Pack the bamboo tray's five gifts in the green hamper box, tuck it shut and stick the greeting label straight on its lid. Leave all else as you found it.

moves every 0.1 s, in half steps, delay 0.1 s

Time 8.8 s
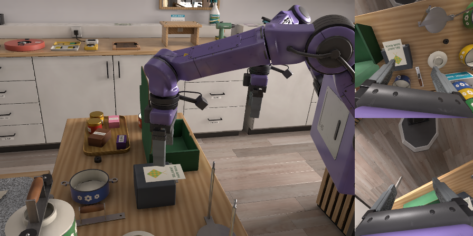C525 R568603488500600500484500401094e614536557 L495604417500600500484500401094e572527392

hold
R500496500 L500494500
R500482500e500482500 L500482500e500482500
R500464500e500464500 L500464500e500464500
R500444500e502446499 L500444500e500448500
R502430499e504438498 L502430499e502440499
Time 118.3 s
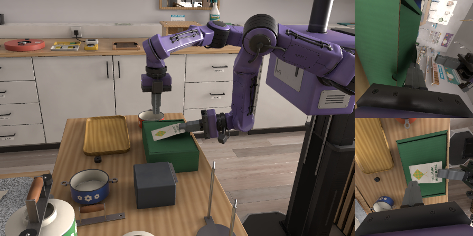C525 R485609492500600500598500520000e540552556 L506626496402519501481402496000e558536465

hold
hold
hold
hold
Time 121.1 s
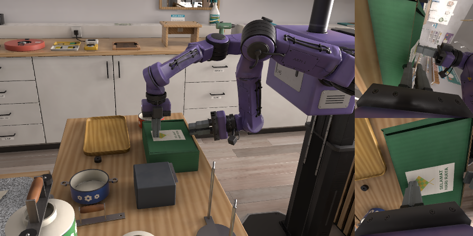C525 R485631491500600500598500519000e540563554 L516627498402519501481402496013e557540464

L524544505
R498506501 L510548502
L488532497
L483518497
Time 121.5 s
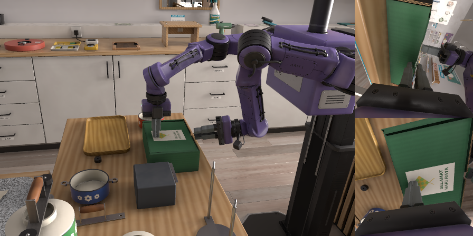C525 R485631491500600500598500519000e540564554 L520632499402518501482402496013e555547465

hold
hold
hold
R501506502
R511506504
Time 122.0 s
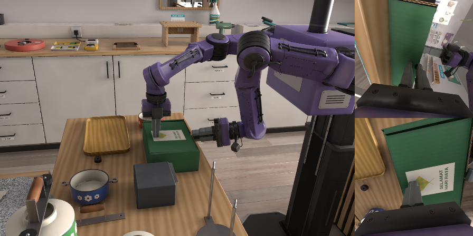C525 R485631491500600500598500519000e540564553 L518634499402519502481402496014e555548466

R525506507
R536506508
R546508510
R549506511 L496502500
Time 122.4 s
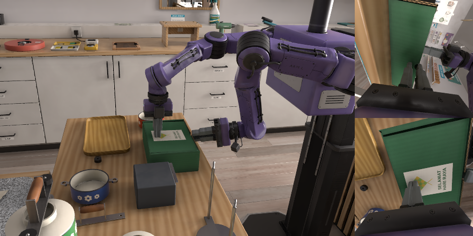C525 R486631492499600500598501519000e539562557 L518634499402519502481402496014e555548466

R551506510
R551506510
R551506510
R548506509
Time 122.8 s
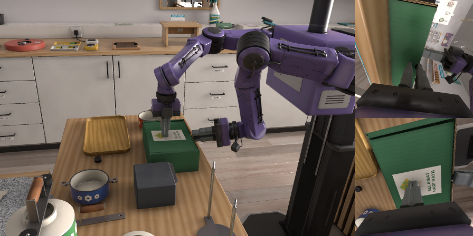C525 R494631493499600500598502519000e537559564 L518634498402518501482402496014e555548466

R546506510
R548506509
R549506511
R548506509
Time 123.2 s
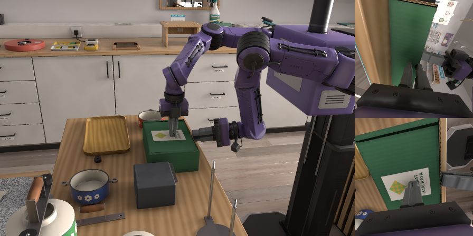C525 R501631494499600500598501519000e536556568 L518634498402518501482402496014e555548466

R543506509
R532506508
hold
hold
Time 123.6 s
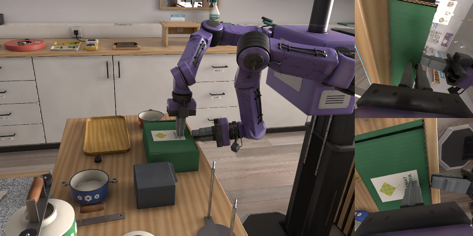C525 R507632496499600500598501519000e535553571 L518634498402518501482402496014e555548466

hold
hold
R503484501501500497535 L514502502500502500521
R503462501 L532500503
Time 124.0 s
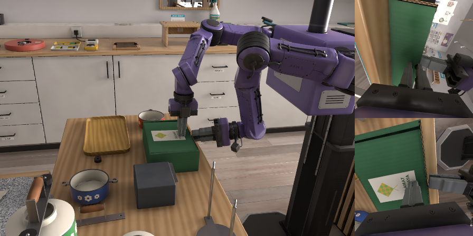C525 R508632496499600500598501519000e535553572 L518634498402518501482402496014e555548466

R499436507e503470516 L554492498
R498416514 L567480488500500500500
R500404530 L575470476
R501398546 L573464468e499502448
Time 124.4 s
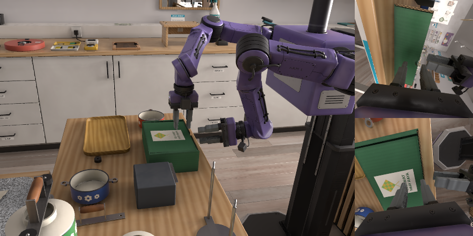C525 R508623497500600500598500519035e536549574 L525633498402519502481402496035e555549465

R501398556 L564466467
R500404559 L553470472
R499418553e513458553 L535480480
R500438539e509474540
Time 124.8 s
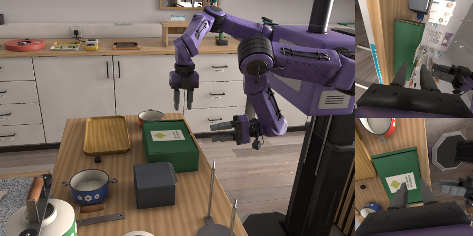C525 R508608505500600500598500519035e537540582 L535628493402519502481402496035e555549457

R501460526e505486526
R500478515e504492514
hold
L500500500
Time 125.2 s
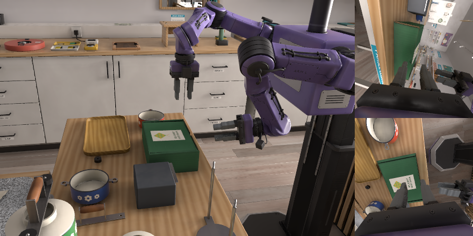C525 R509601509500600500598500519035e538537587 L537627492402519502481402496035e555550455

hold
hold
hold
hold
